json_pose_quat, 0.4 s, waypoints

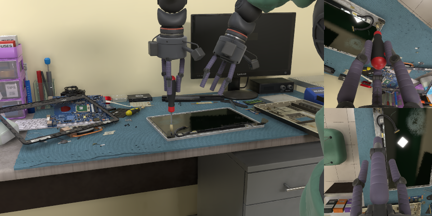R 701 50 150, 1 42 -91, 86 47 23, 51. L 697 177 157, 8 0 -100, -85 52 -7, 25. Camera -185 429 364, 93 -24 -28, -25 -97 -2
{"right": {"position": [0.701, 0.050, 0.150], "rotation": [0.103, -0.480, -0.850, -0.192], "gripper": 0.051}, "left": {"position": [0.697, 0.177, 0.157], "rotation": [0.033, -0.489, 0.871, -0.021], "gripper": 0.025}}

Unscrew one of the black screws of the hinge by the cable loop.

{"right": {"position": [0.702, 0.051, 0.150]}, "left": {"position": [0.696, 0.177, 0.163], "rotation": [0.032, -0.549, 0.835, -0.023], "gripper": 0.000}}
